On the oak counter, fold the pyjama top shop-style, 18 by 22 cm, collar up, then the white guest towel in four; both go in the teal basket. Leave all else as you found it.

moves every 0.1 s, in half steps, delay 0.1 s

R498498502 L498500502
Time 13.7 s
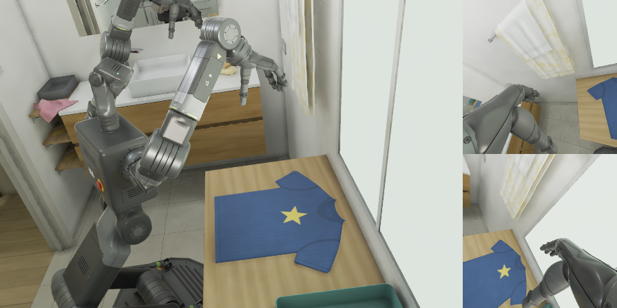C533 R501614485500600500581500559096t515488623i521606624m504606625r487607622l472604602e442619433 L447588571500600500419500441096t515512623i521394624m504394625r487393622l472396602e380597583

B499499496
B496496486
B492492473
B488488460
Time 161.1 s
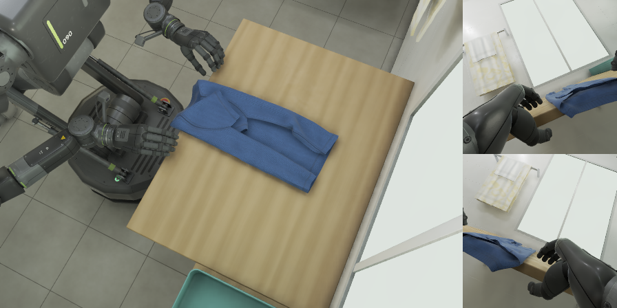C569 R446772362583555498553419474054t515513625i521582625m504582626r487582622l472585609e334754317 L472773415553556436447581526055t515488624i521418625m504418625r488417622l472416609e443748529

R514502522494500487500 L493502478495500489500
R515500526496500491500 L491500475497500492500
R514500529 L490500473498500494500
R514500529498500497500 L489500472498500497500
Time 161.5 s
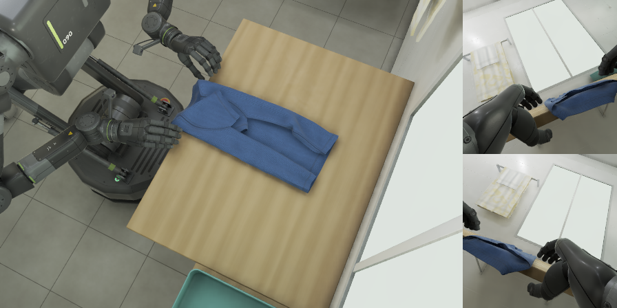C569 R449772367587548496546414477056t515511624i521583625m504582626r487584622l473586609e337759322 L470773411558549434453586523057t515489624i521417625m504417626r488417622l472414609e441754525

R514500529 L488500470499500498500
R515500526 L487498473499500498500
R512498523 L490498478
R509498513 L494500487
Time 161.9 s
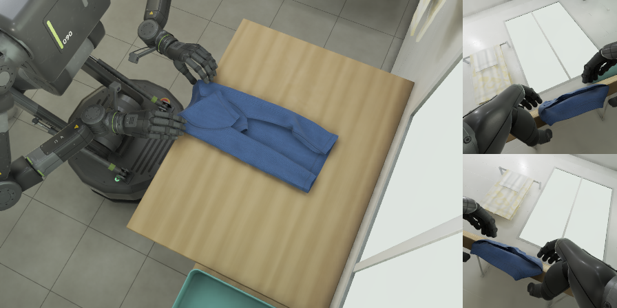C569 R452772372588547495545414478056t515511624i521583625m504582626r487584622l473586609e340764327 L467773405558547434455587522057t515489624i521417625m504417626r488417622l472414609e439759520

R503500505 L498500494
hold
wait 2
Rt500502500i500497500m500498500r500497500l500498500 Lt500497500i500503500m500503500r500503500l500503500
R502498499t500505500i500498500l500497500 Lt500495500m500502500r500506500l500506500
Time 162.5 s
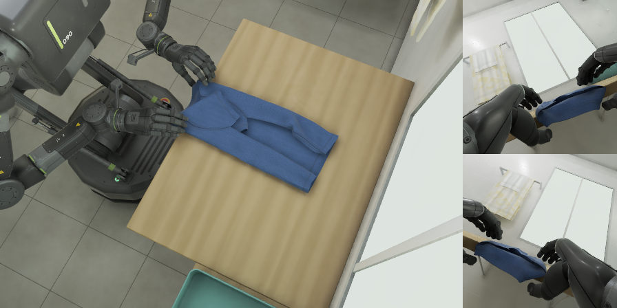C569 R452772374588547495545414478056t515511624i521583625m504582626r487584622l473586609e341766328 L467773404558547434455587522057t515489624i521417625m504417626r488417622l472415609e439761519

Rt500502500r500498500l500499500 Lt500498500m500502500r500502500l500502500
Rt500504500i500498500m500498500r500499500l500499500 Lt500495499i500503500m500502499r500505500l500505500
Rt500502500i500497500m500497500r500497500l500498500 L500498500t500498500m500503500r500501500l500501500
R500498500t500503500i500498500m500498500l500496500 Lt500497500m500501500r500505500l500504500
Rt500509499i500495500m500497499 Lt500492500i500504500m500503500r500504500l500504500
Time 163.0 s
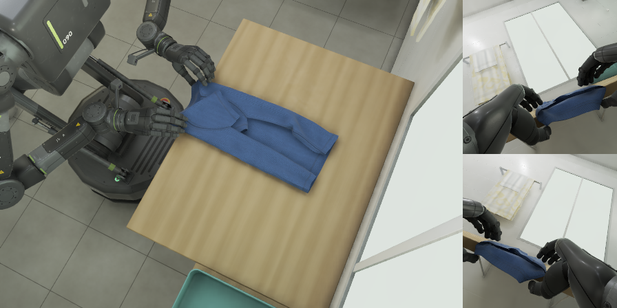C569 R452772374588547495545414478048t515516625i521579625m504579626r487580622l473582609e341766328 L467773404558547434455587522047t515483624i521422625m504421625r488423622l472421609e439761519

Rt499500500i500499500m500499500 L502498499t500499500i500501500m500501500r500501500l500501500
Rt500501500i500498500m500497500r500497500l500499500 Lt500499500i500502500m500503500r500500499l501500500
R501498497t500501500i500498500m500499500r500493500l500494500 Lt500499500m500501500r500503500l500503500
Rt501508499i500495499m500498499r500493500l500493500 L500498500t501492499i500504500m500502500l500504500
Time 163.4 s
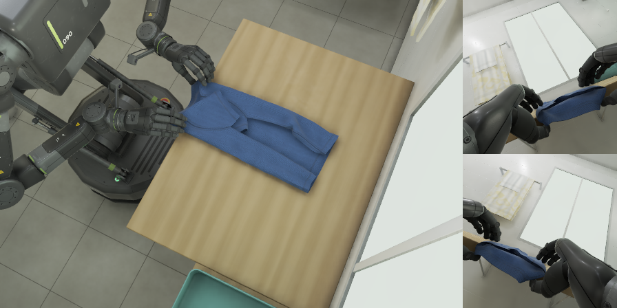C569 R452772374588547495545414478042t515519624i521576625m504577626r487578622l473579609e340766328 L467772404558547434455587522042t515480624i521424625m504423625r488425622l472423609e439761519

R502498499499498498500t500503500i500496500m500496500r500497500l500498500 L500496500t500498500i500504500m500504500r500502500l500502500
R500498500t500507499i500496500m500497500r500497500l500496500 Lt500494499i500504500m500503500r500503500l500502500
R500498500500500500500t500498500i500499500m500499500r500501500l500500499 Lt501486497i500508499m500505499r500503500l500503500
Rt500501500i500499500m500499500r500497500l500497500 Lt499500500i500501500m500501500r500501500l500501500
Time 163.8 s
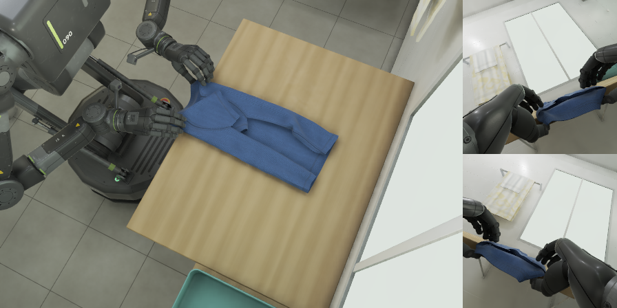C569 R452772374588547496545413479032t515525624i521571625m504573625r487571622l473574610e340765328 L467772404558547434455587522033t515476624i521428625m504427625r488429622l472426609e439760519

Rt500505499i500497499m500498499r500496500l500496500 Lt499507501i500498500m500501500r500498500l500498500
Lt499510502
Rt501512497i499494499m500496499 L502498499t500503501i500499500r500503500l500503500
R502498499t501515496i499492499m500495500r500499500 Lt501493499i500504500m500501500r500505500l500506500
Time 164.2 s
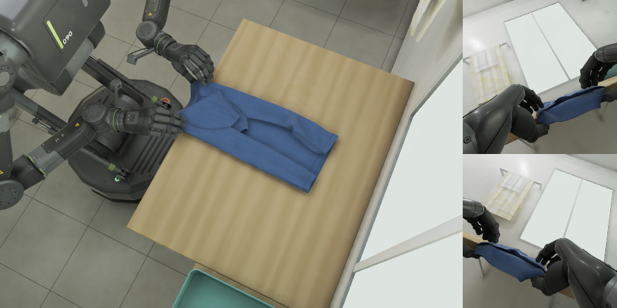C569 R452772374588547496545413478026t515529623i521568624m504571624r487567622l473569609e340765328 L467772404558547434455587522032t515476624i521429625m504429625r488429622l472426609e439760519

Rr500498500l500499500 Lt501484496i500508498m500503499
Rt500505499m500497500r500497500l500497500 L500498500t502479495i500511498m500505499r500503500
Rt500499501i500498500m500497500r500496500l500496500 Lt502482494i500510497m500506498r500502500l501502500
Rt500497502r500496500l500496500 Lt502485495i500509498m500506499r500503500l500502500
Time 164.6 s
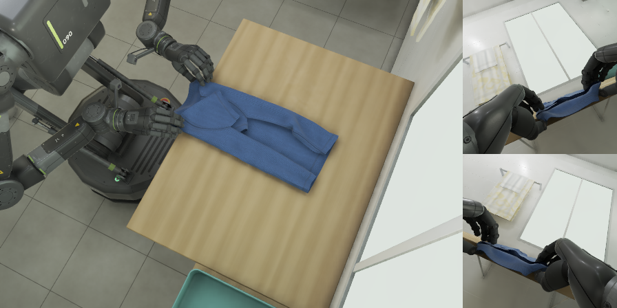C569 R452771374588547496545413478006t516543620i520561624m504566624r487565622l472567609e340765328 L467772404558547434455587522013t516462621i521437624m504431624r488434622l472432609e439760519

R500498500t500500501i500498500m500497500l500497500 L502498499t501488495i500509498m500506499r500503500l500503500
Rt501507498i500495499m500496499r500498500l500498500 Lt501488495i499510497m500505499r500503500l500503500
R502498499i500495499r500498500l500498500 L500498500m500505499r500504500l500504500
R502498499t501509497i500494498m500496499r500497500l500498500 L500498500t501487494i499512496m500505499
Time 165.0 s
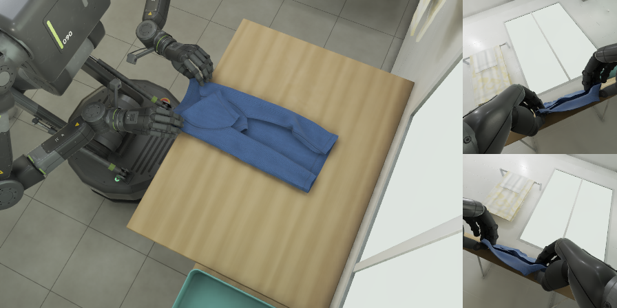C569 R452771374588547496545413478004t516542621i520559624m504563624r487561622l472563609e340765328 L467771404558547434455587522001t517455620i521439624m504437623r488437622l472435609e439760519

Rt501513495i500491497m500495499l500498500 Lt502486493i500513496r500503500l500503500
R500498500l500498500 L503498501t502486494m501505499
Rt501517492i500488496m500494498r500498500l500498500 Lt502485493i500514496r500502500l500502500
Rt502519490i499486495m501493497 L500498500t502483492i499515495m500506498
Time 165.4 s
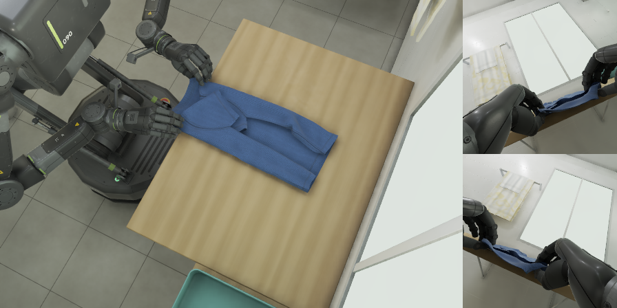C569 R452771374588547496545413478002t517543621i521559624m504561624r487558622l472560609e340765328 L467771404558547434455587522000t517455620i521440624m504439624r488441622l472439609e439760519

R501498497t502520490i499485495l500499500 Lt502482491i499516494m500507497r500502500l500502500
Rr500499500l500499500 L500498500i499516494
R500498500t502521490m500493498r500499500l500499500 Lt502481491r500502500
R500498500i500484494r500498500l500498500 Lm500507498
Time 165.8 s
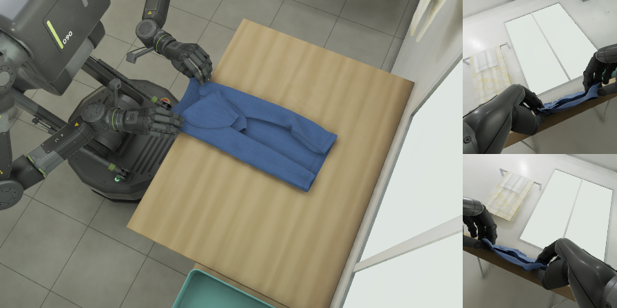C569 R452771373588547496545413478001t517543621i520559625m505560624r487557622l472559609e340765328 L467771405558547434455587522000t517454620i521440625m504440624r488443622l472441609e439760519

R500496500t502522489m500492497 L502498499i499517494l500501500
Ri499483494 Lt502481490
Rt502523489r500499500l500499500 Li500518493m501508497r500501500l501502500
R502500499m500492497 L500500500t503480490
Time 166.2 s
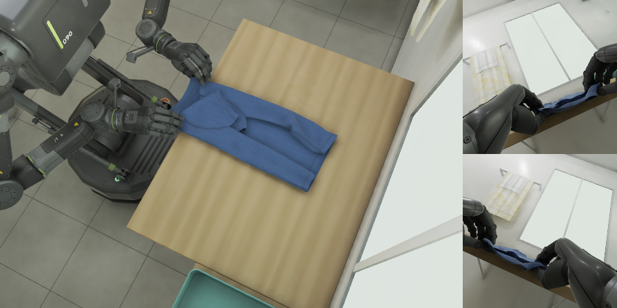C569 R452770374588547496545413478001t517543622i521559625m504559625r487555622l472557609e340765328 L467770405558547434455587522000t516454621i520439625m504440624r488444622l472442609e439760519

Ri499482493m500491497r500499500l501499500 Li500518493
Rt502524488r500499500l501499500
Rr500499500l500499500 Li498519493r500501500
R506492498m501491496r500499500l500499500 L505494497m500508497e511496498
R513480494l500499500 L513482494t502479489
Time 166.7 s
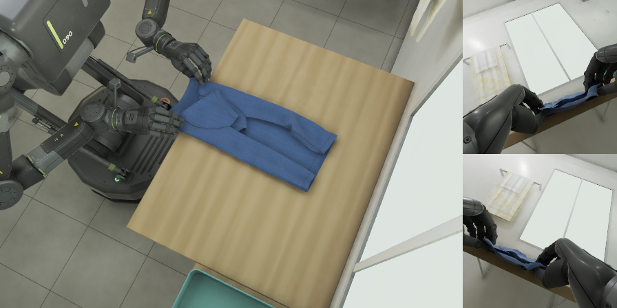C569 R452770374588547496545413478000t516543622i520559626m504558625r487553622l473555609e340765328 L467770405558547434455587522000t517454621i521439625m504441625r488445622l473444609e439760520

R521470491i500481492r500499500 L520470490501500502500l500501500
R524466489501500502500t503525487 L526464488502500503500i500519493r500501500
R527464487503500505500e527498487 L527462487502500503500m501507497
R531460485502500506500 L531460485503500505500
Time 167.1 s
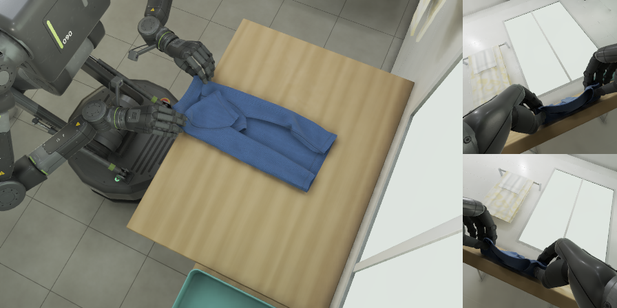C569 R455765372588547496545414478000t516543622i519559626m504558625r487552622l472555609e343765327 L470765403558548434454586522000t517454621i520440626m504442625r488446622l473444609e442759518

R534458483503500508500 L534458483503500508500t502478489i498519492m500507497
R537456483504500509500 L536456482504500509500l500501500
R538454482505500511500 L537454480505500511500
R540450481508500516500 L542450480507500515500i501520492m501507497e552484471
